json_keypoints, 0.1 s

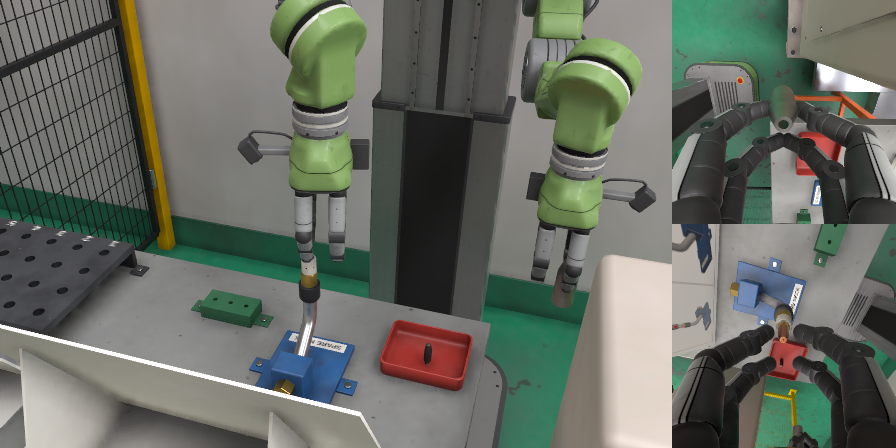R 546 -23 190, 0 0 -100, -96 -29 0, 17, tips 18 -16 147, 18 17 146, -18 16 146, -18 -16 146. L 429 246 127, 0 0 -100, 100 0 0, 19, tips 18 16 145, 18 -19 145, -18 -4 145, -18 5 145. Base. Camera 1146 204 627, -80 -28 -54, -33 95 -1
{"right": {"points": [545.8, -22.7, 309.8, 563.9, -17.5, 189.8, 528.2, -28.4, 189.7], "thumb": [18.4, -16.3, 146.5], "index": [18.4, 17.0, 146.1], "middle": [-18.4, 16.3, 146.3], "ring": [-18.4, -16.2, 146.3]}, "left": {"points": [428.9, 246.5, 246.6, 448.1, 246.4, 126.6, 409.4, 246.3, 126.6], "thumb": [18.5, 16.1, 145.4], "index": [18.4, -18.6, 145.0], "middle": [-18.4, -4.2, 145.0], "ring": [-18.4, 4.6, 144.8]}, "base": [0.0, 0.0, 0.000]}

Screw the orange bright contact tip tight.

{"right": {"points": [538.7, -27.4, 310.3, 552.3, -14.6, 190.3, 525.2, -40.5, 190.4], "thumb": [18.4, -16.7, 146.3], "index": [18.4, 17.1, 146.1], "middle": [-18.4, 16.1, 146.3], "ring": [-18.4, -15.8, 146.5]}, "left": {"points": [428.6, 246.4, 247.1, 440.5, 246.4, 127.1, 416.6, 246.3, 127.1], "thumb": [18.5, -17.1, 126.3], "index": [17.4, 29.1, 109.3], "middle": [-18.4, 39.0, 106.4], "ring": [-18.4, -38.5, 106.3]}, "base": [0.1, 0.2, 0.000]}
